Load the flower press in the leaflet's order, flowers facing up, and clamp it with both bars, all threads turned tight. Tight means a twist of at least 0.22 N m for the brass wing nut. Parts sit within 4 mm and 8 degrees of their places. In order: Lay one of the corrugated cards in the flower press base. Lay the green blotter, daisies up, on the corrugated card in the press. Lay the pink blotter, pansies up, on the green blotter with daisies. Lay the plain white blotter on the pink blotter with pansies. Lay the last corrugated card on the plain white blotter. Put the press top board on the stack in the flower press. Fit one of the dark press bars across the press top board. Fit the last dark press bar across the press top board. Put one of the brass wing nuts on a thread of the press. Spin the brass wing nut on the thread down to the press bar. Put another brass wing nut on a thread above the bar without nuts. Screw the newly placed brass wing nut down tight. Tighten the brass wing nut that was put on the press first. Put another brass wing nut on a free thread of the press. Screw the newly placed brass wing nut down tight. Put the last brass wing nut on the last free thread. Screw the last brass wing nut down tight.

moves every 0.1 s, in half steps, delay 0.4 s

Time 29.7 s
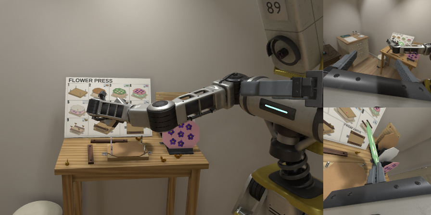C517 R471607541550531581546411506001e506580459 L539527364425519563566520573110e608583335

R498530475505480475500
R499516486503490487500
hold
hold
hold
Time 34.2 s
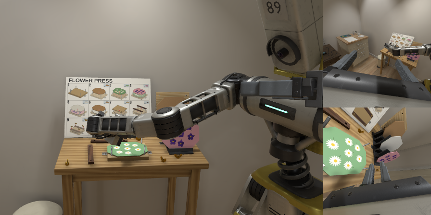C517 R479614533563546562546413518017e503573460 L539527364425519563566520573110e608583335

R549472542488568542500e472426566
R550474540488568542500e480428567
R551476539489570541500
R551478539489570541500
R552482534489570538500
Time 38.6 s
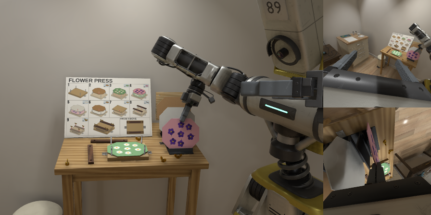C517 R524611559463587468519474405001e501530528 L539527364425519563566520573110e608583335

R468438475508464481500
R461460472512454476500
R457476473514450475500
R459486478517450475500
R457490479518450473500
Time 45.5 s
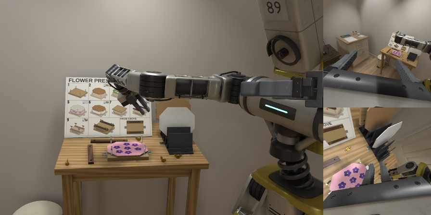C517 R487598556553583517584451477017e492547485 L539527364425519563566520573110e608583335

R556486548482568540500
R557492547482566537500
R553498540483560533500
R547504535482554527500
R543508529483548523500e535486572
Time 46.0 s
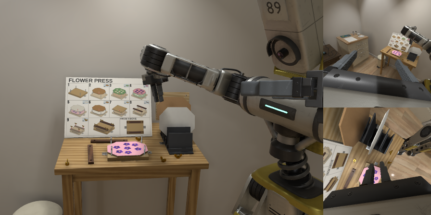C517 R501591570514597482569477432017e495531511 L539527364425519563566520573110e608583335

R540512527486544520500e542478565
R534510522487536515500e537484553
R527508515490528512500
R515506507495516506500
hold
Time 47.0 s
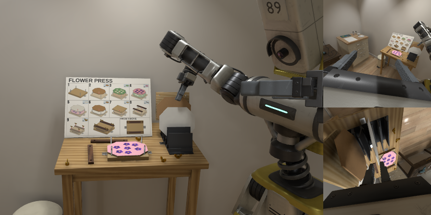C517 R519593582463587469518474405017e508525537 L539527364425519563566520573110e608583335

R503536490
R503538490
R502534491
R501528493
R501516496
R501506498
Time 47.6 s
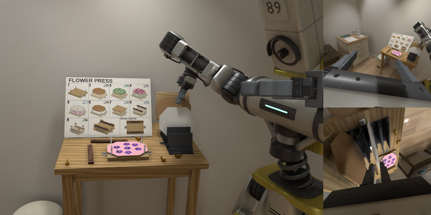C517 R520599580463588469518474405017e508527538 L539527364425519563566520573110e608583335

hold
hold
R500500500500500500492
hold
hold
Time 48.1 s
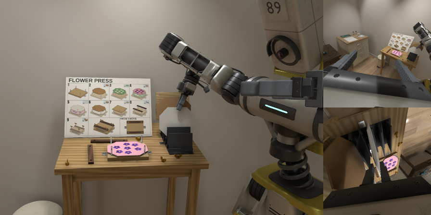C517 R520604579463588469518474405017e508527538 L539527364425519563566520573110e608583335

R500500500500500500497
hold
R500500500500500500497
hold
hold
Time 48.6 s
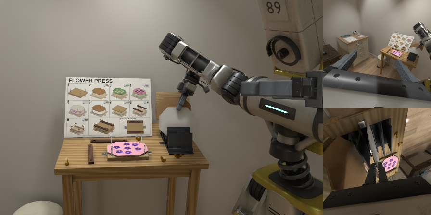C517 R520604579463588469518474405001e508527538 L539527364425519563566520573110e608583335

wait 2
R498478506
R497454510
R497430510500498500500
R495420503503494497500e510460479
R482424487508482488500e499452452
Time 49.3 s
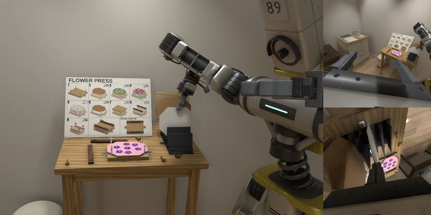C517 R520602579463587469518474405001e508527538 L539527364425519563566520573110e608583335

R467438471514466480500
R458460464519456474500
R456480465521454473500
R456492468521454473500
R455498469521452473500
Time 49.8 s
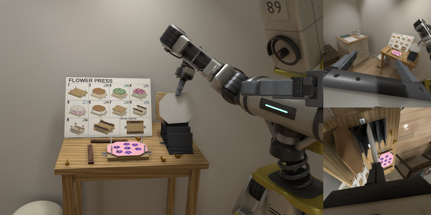C517 R516584578474592470529477407001e507519528 L539527364425519563566520573110e608583335

R452506467520448470500
R450512463522444466500
R446520459522438459500
R444528457523434454500
R444538455520432452500
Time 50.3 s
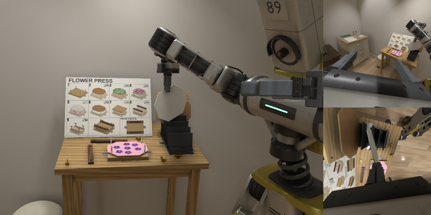C517 R504582569510598485562482424001e498524505 L539527364425519563566520573110e608583335

R447542454519432450500
R453546454519434448500
R454550452517436446500
R457554452516436445500
R461558450514436444500
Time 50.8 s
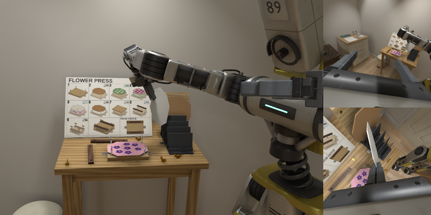C517 R489590558549584523585460466001e493543480 L539527364425519563566520573110e608583335

R464560450515438442500e537582445
R466560447517440441500
R468560446517442441500
R470560446517444441500
R476556451514450446500
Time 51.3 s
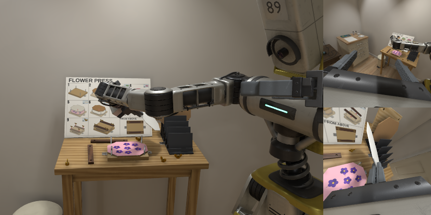C517 R477606543556544570557418505001e501567462 L539527364425519563566520573110e608583335

R482550456514458454500
R489538464512468465500
R491528474508478475500
R493514486503488487500
hold
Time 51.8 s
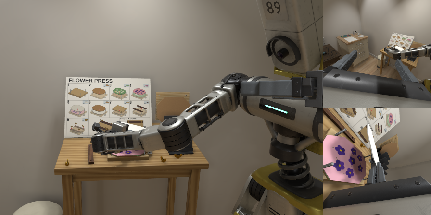C517 R471620531533512594511401509001e514586453 L539527364425519563566520573110e608583335

hold
hold
hold
R499508502
R499518502500502503500
R499524502
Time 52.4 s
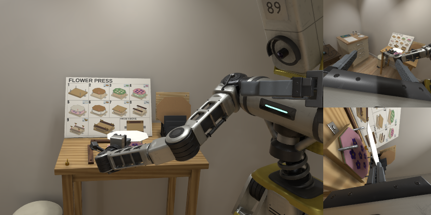C517 R469623527524505597498400506001e518590451 L539527364425519563566520573110e608583335

R500524500
R500522500498500499500
R502520501496500499500
R500520500493500499500
R500518500490500499500
R499516502491500498500
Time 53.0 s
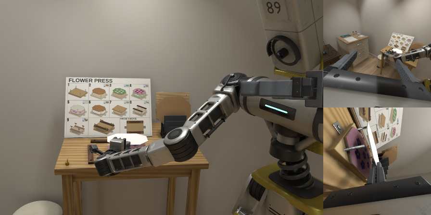C517 R469628528525505597500400506001e517593454 L539527364425519563566520573110e608583335

R500512500494500498500
R500508500
hold
hold
hold
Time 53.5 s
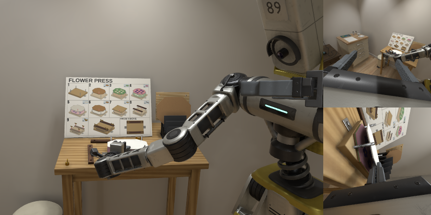C517 R469633528525511596498401512001e516593455 L539527364425519563566520573110e608583335

R500500500500500500512
hold
hold
hold
hold
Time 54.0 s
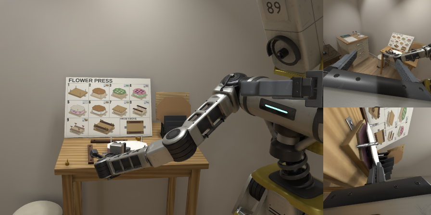C517 R469634528525512596498401513013e516593455 L539527364425519563566520573110e608583335

hold
R503500487
R505498473
R506498466
R506494468500500500504
R506476471500502503500
R507454480499508507500e502466476
R504438514496524520500e474454496
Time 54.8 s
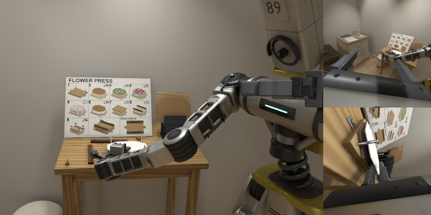C517 R470633524525512596498401513013e517592453 L539527364425519563566520573110e608583335

R500432550491540535500e446448522
R499432575491550545500e434444543
R503432579490554549500
R509432579490556549500
R512434579488558551500
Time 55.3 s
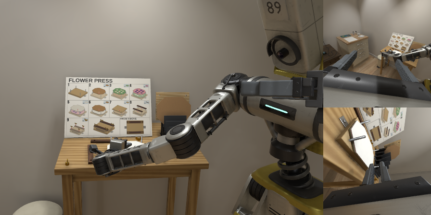C517 R471623522534517592510402515017e513583452 L539527363425519563566520573110e608583335

R516436580488558551500
R520436578487558549500
R524436576487558549500
R527438576488556551500
R533442576487558549500
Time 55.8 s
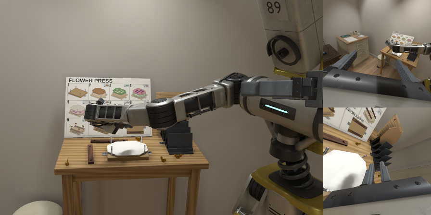C517 R473605543561548564558419506017e497565469 L539527364425519563566520573110e608583335

R538444575487560549500
R543450576485560548500e511414601
R547454574484560547500
R554462575482562548500
R558470576481564547500
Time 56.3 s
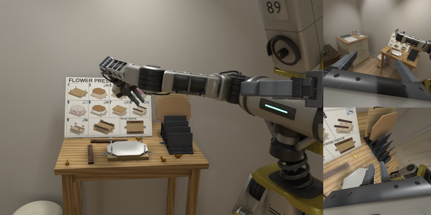C517 R482588565552584519584455469017e491543493 L539527364425519563566520573110e608583335

R564484573478566544500
R566496570478568541500
R563508562479562537500
R557516554478556531500
R550524543479550524500
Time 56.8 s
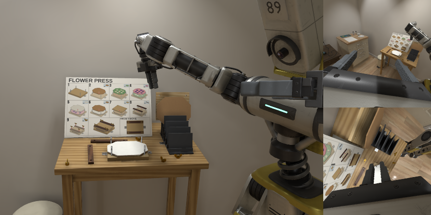C517 R495579583516598486570479432017e501525523 L539527364425519563566520573110e608583335

R544528535483542520500
R535526527487534515500
R527522521488528511500
R516514512493516505500
hold
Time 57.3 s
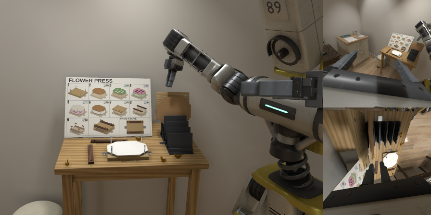C517 R511583598472591469529478407017e514525545 L539527364425519563566520573110e608583335

hold
hold
R503514497
R504528493
R503536490
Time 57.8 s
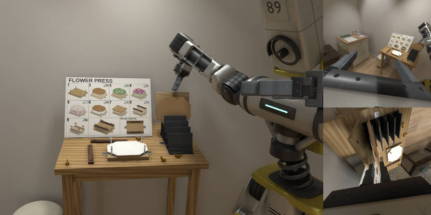C517 R515586601463587469518474405017e518527549 L539527364425519563566520573110e608583335

R503534490
R502532491
R501528493
R501518496
hold
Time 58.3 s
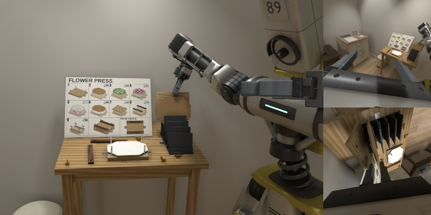C517 R516592600463587469519474405017e517528549 L539527364425519563566520573110e608583335

R500500500
hold
hold
hold
R500500500500500500492
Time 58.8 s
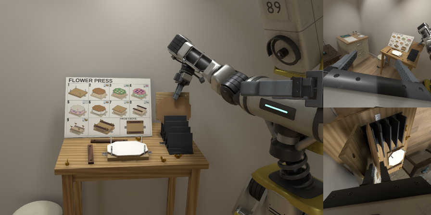C517 R516597598463588469518474405017e516529549 L539527364425519563566520573110e608583335

hold
R500500500500500500496
hold
R500500500500500500497
hold
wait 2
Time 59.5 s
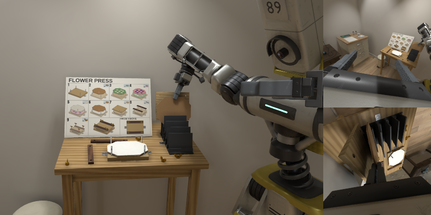C517 R516597598463588469519474405004e516529549 L539527364425519563566520573110e608583335

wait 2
R498480506
R498458511
R498436511
R496424505503498500500
R485424490511488494500
R471432475520478483500e477454441
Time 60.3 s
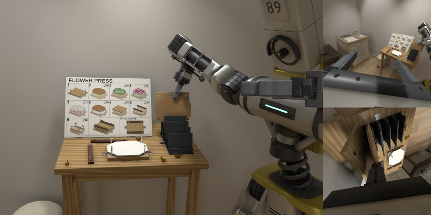C517 R516591600463588469518474405003e517528549 L539527364425519563566520573110e608583335

R461452466525468477500e469456423
R457470461526464475500e460474418
R457488461525460474500
R457498458522458471500
R457506455520458467500
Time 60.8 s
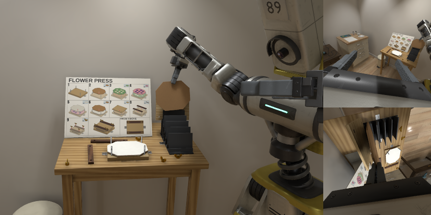C517 R510575596477594476530484406003e513519538 L539527364425519563566520573110e608583335

R455512451520454464500
R451520447520448462500
R449528443519442456500
R449536440519440450500
R450540439517440449500
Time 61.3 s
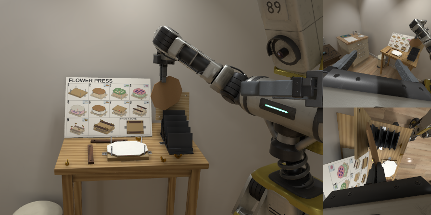C517 R499575584511599494561489422003e500523516 L539527364425519563566520573110e608583335

R454546437516440448500
R457550437514442446500
R461554438513442445500
R464558437513444445500
R467560437511444444500
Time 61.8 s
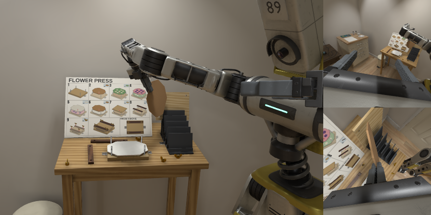C517 R485584569548584527584464460003e492541490 L539527364425519563566520573110e608583335

R471562436511444444500e536582428
R474564435511444441500e540576435
R476564432511446441500
R478564434513448442500
R482564435513450445500
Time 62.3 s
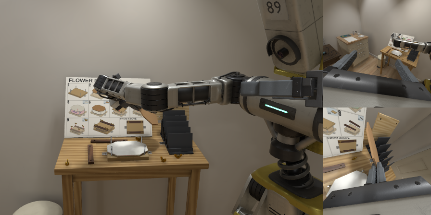C517 R475602550558545568563422498003e497565468 L539527364425520563566520573110e608583335

R487560441510456451500
R490550447508462457500
R494536461507472467500
R496528470504480477500
R497514485502490489500
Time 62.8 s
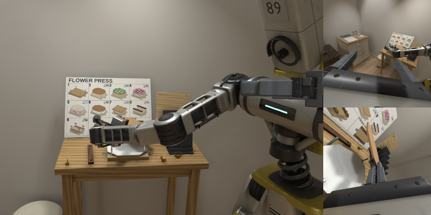C517 R470617534538514592519402507003e511584455 L539527364425519563566520573110e608583335

hold
R500500500500500500500
hold
hold
R499508502
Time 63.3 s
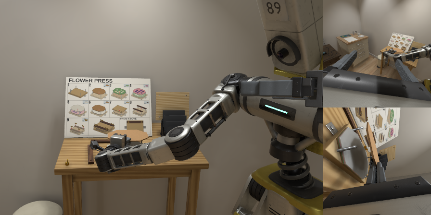C517 R469623528524505597499400505003e517590451 L539527364425519563566520573110e608583335

R497518500
R500526500497500500500
R500526500
R500522500
R500518500497500500500
R500518500493500499500
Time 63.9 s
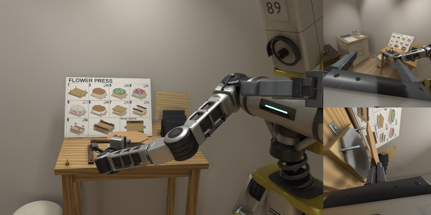C517 R469626528524506597499400506003e517591453 L539527364425519563566520573110e608583335

R500518500491500498500
R499516502493500499500
R499512502496498499500
hold
R501502498498500499500
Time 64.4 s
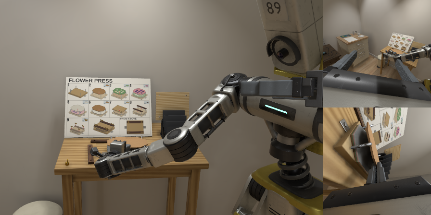C517 R469632528524510597498401510003e516592454 L539527364425519563566520573110e608583335

hold
R500500500
R500500500500500500510
hold
hold
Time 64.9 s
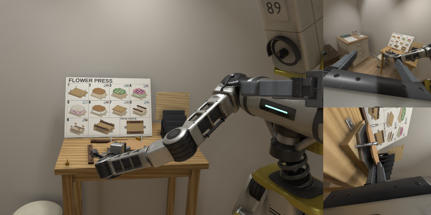C517 R469633528524512596498401513003e516592454 L539527364425519563566520573110e608583335

hold
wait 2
R502500489
R504500474
R505500467
R506496468502500501507
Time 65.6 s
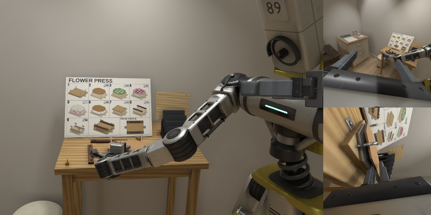C517 R469633528524512596498401513013e516592454 L539527364425519563566520573110e608583335

R508480470
R507462477499504504509
R503446508497520516500e478458495
R501438545494536529500
R500436571491546538500
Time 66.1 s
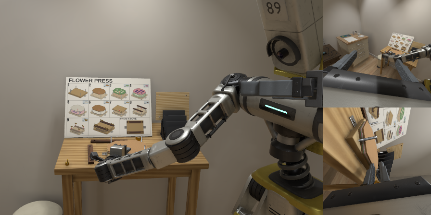C517 R471632520524511596498401512020e519591451 L539527364425519563566520573110e608583335

R502438578491550545500
R504438578489552546500
R507440577489552546500
R512440579491552545500
R514440578491554545500
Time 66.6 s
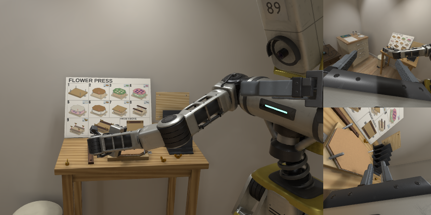C517 R471616531548527584529405514023e507579456 L539527364425519563566520573110e608583335

R519440577489554546500
R520442575489552546500
R524444576489552546500
R527446576489552546500
R530448576488552548500
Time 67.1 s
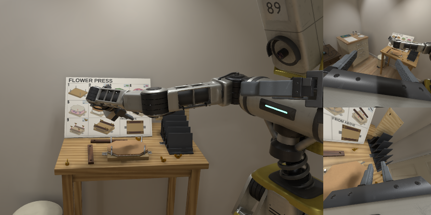C517 R475600552564558551569428496023e493561476 L539527364425519563566520573110e608583335

R534450574486554546500e512418600
R540454576488554545500
R544460577488554545500
R547466577485556545500
R553472577483558544500
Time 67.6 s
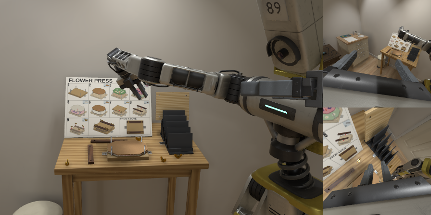C517 R482586572548587514584460463023e492540501 L539527364425519563566520573110e608583335

R557482575482560542500
R558492574480560541500
R558502568480556536500
R556512561480554530500
R550520549479548524500
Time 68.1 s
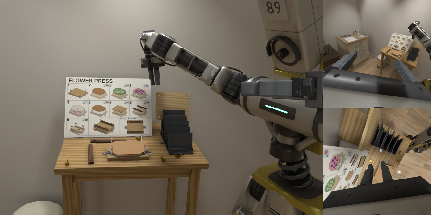C517 R496577593508599485565484426023e504526530 L539527364425519563566520573110e608583335

R546526539479544521500
R538524530481534516500
R528520519485526511500
R513512509492514506500
hold
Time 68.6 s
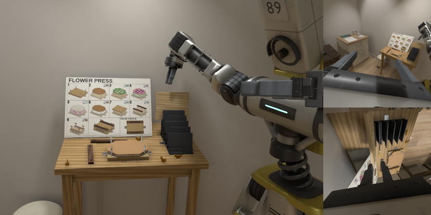C517 R510581607471591472528480406023e520527551 L539527364425519563566520573110e608583335

R500500500
hold
R500502500
R501514498
R502528494500500497500
R504536493
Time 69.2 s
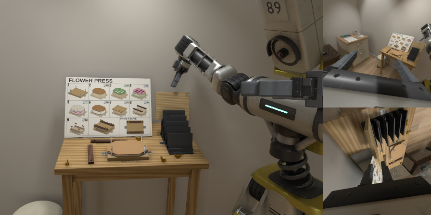C517 R514583610462587469518474405023e524530556 L539527364425519563566520573110e608583335

R502536491
R502534491500498500500
R502528491
R501516496
hold
